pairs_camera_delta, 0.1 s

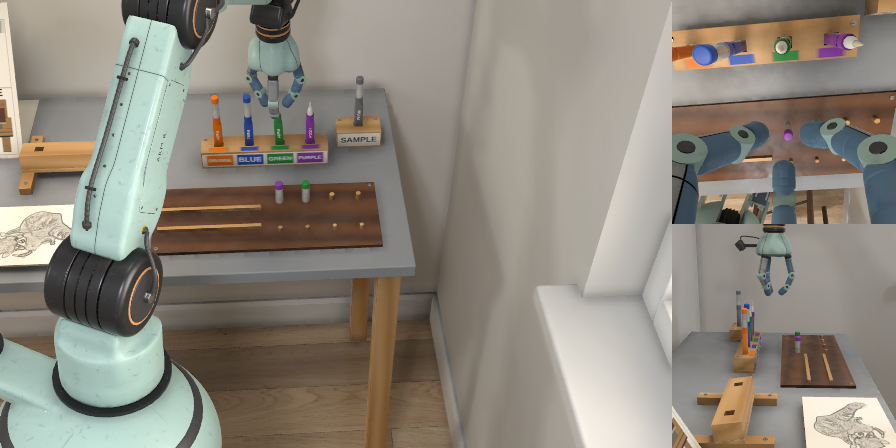R -110 -219 1689, -2 71 71, 86 37 -35, 27, tips 0 -21 147, 19 11 146, -19 11 147. Base. Camera 2015, 1 -71 -70

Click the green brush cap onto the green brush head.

position x=+38 y=+35 z=-24 rotation rx=-0.6 ry=+3.6 rz=+3.5 grip=+1 thumb thumb_x=+0 thumb_y=+0 thumb_z=+0 index index_x=+0 index_y=+0 index_z=+0 middle middle_x=-1 middle_y=+1 middle_z=+0 | base forward=+0 left=+0 turn_left=+0.0
